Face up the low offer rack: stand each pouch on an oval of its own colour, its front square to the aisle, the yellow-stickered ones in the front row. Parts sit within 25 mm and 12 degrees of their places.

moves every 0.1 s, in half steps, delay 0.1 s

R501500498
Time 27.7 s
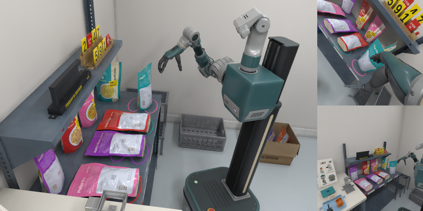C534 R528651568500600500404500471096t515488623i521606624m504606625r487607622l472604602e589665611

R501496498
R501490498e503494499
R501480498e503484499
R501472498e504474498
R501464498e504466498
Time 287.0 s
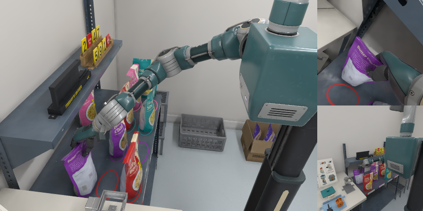C534 R443670415493600500400493504007t517548621i523573628m503568628r487566622l472585609e520601480

Ri499488498
Ri499488498
Ri499488498
Ri499487497
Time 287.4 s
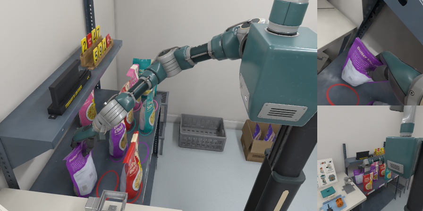C534 R443670415493600500400493504003t517548621i522567628m504566627r487565621l472583610e520601480

hold
hold
Ri499490498
R504494498
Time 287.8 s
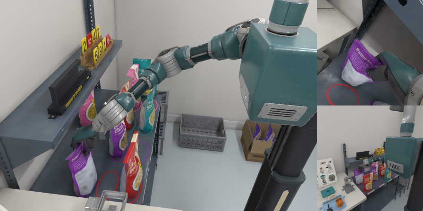C534 R443670415493600500400493504003t516547621i522564628m504565627r487565621l472583610e520601480

R507484497
R514472497499500497500
R528460493500500493500
R543452491499500486500
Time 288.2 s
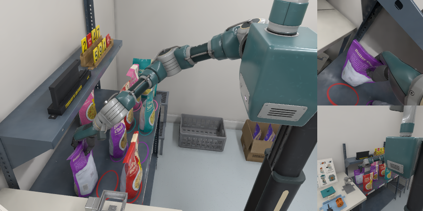C534 R444668415494600500400494504003t516546622i522563628m504565627r487565621l472583610e520600481

R560448490500500481500
R562438491499500478500e495466523
R556422490498498480500e492458521
R537398492499498486500e487448518
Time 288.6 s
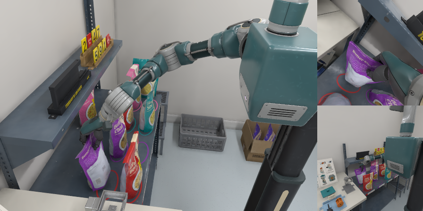C534 R455658414505600500400505504003t516546622i522564628m504565627r487565621l472583610e520596485

R523374493499500490500e484444514
R509356496e480436509
R502348497500500496500e477430503
R501350498499496497500e480428502
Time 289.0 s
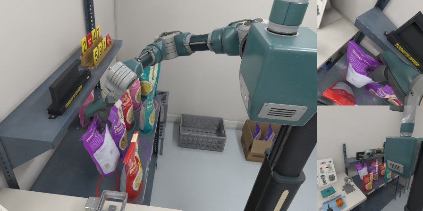C534 R460636413512599499401512504003t516546622i522564628m504565627r487565621l472583610e517585488

R501354498499492497500e485430502
R506374506500484500500
R511404513500470500500
R517440522500454500500
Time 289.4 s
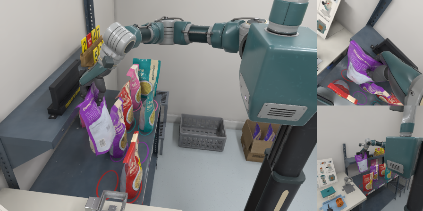C534 R460611414514599500401514501003t516547621i522564628m504565627r487565621l472583610e515572490

R521466531499440502500
R525482536499432502500
R525490539499428502500
R526492537499426502500
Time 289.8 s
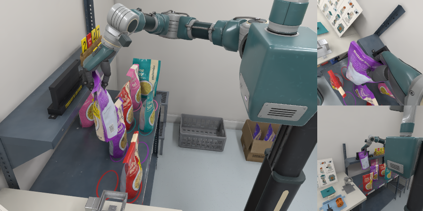C534 R464600420512599505409513462003t516547621i522564628m504565627r487565621l472583610e521570498

R526492537498424503500
R526492537498424503500
R525494539499426502500e524500522
R525494539499426502500
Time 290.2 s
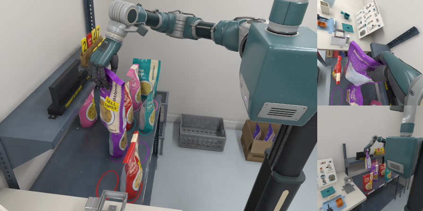C534 R469599428507599509440512421003t517547621i522564628m504565627r487565621l472583610e529571506

R527494540499426502500
R528492538499424502500
R528492538500424500500
R528492538500424500500
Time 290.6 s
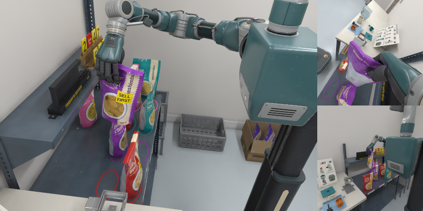C534 R474598437501599511487511402003t517547621i522564628m504565627r487565621l472583610e532572508

R528494538500426500500
R527494540500426500500
R527494540500424500500e490488494
R526492537500424500500e492472498
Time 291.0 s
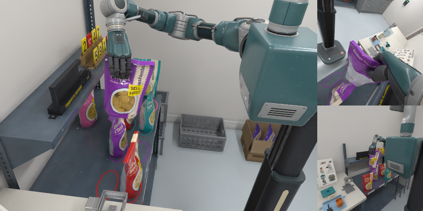C534 R479598445496599509537510408003t517547621i522564628m504565627r487565621l472583610e531573507

R526492537500424500500e496456502
R528492538500426500500e496448502
R527494540500426500500e500444504
R525494539500426500500
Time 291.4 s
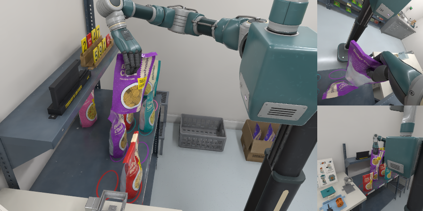C534 R483597454492600505578509439003t517547621i522564628m504565627r487565621l472583610e530565508

R525494536500428500500
R522492530500438500500e510426504
R518492525502452501500e511420502
R514494516502468501500e509452501
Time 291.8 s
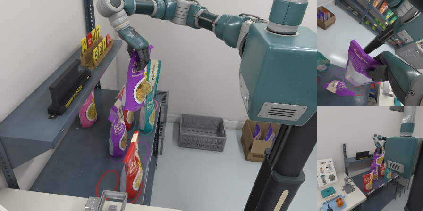C534 R488596461492600501598508482002t517547621i522564628m504565627r487565621l472583610e531555509

R509496505e503484499
hold
R501496498500500500500
hold
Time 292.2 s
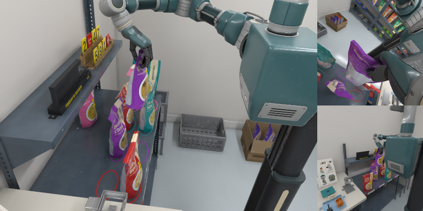C534 R489596464491600500600509497003t517547621i522564628m504565627r487565621l472583610e533549509

hold
hold
R502496497
hold
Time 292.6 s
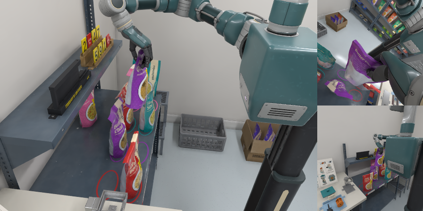C534 R489596464492600500600508497002t517547621i522564628m504565627r487565621l472583610e533549509

hold
hold
hold
hold
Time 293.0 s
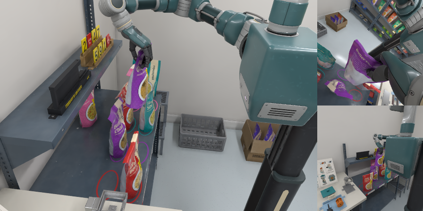C534 R489596464492600500600508497002t517547621i522564628m504565627r487565621l472583610e533549509

hold
hold
hold
R509514501502496501500e503496502
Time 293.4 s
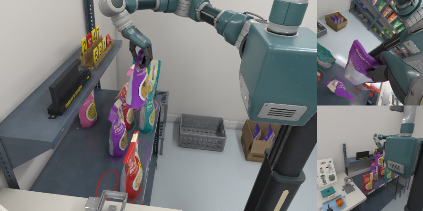C534 R489596464492600500600508497002t517547621i522564628m504565627r487565621l472583610e533549509

R517536503502492501500e509492505
R518566504502492501500e509492505
R516588505500494500500e502510504
R510606504e496530502
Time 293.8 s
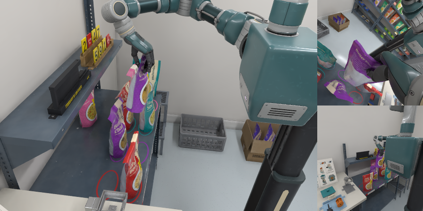C534 R491603465491600500600509501002t517547621i522564628m504565627r487565621l472583610e534547510

R504614500e489546498
R503616499502500501500e484546492
R504616498
R504616498
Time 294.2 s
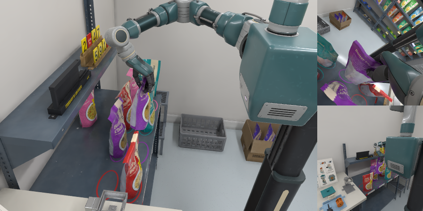C534 R492626466492600500600508502002t517547621i522564628m504565627r487565621l472583610e532555509

R503616499
R503610499
R503600499
R504576498
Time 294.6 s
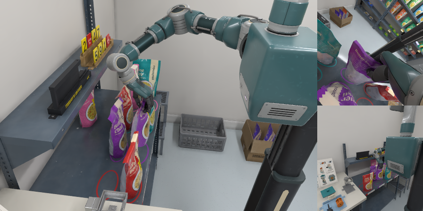C534 R492650466492600500600508502002t517547621i522564628m504565627r487565621l472583610e529566507

R503554499
R503536499
R503528499
R499524497
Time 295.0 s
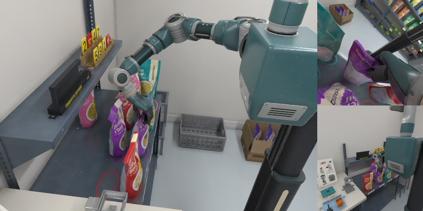C534 R492663466492600500600508502002t517547621i522564628m504565627r487565621l472583610e527573504

R496522495
R494520494
R493516496
R498514496
